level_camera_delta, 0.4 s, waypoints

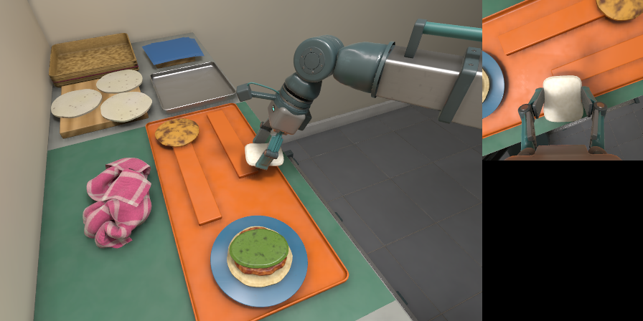R 35 438 463, -41 91 -3, -4 1 100, 64. Camera 498, -1 71 71, 100 2 0

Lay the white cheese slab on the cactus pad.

R490490450500500501498
